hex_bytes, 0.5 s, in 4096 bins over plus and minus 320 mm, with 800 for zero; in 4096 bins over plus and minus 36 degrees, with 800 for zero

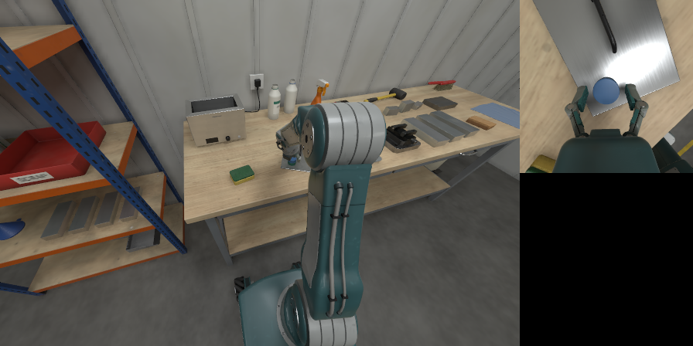R 151 544 589, 26 89 38, 84 -1 -54, 53. Base. Head -13 48. Camera 582, 0 74 67, 100 0 0

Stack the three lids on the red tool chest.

8577FE77A7E781D70F3F5800800800800800
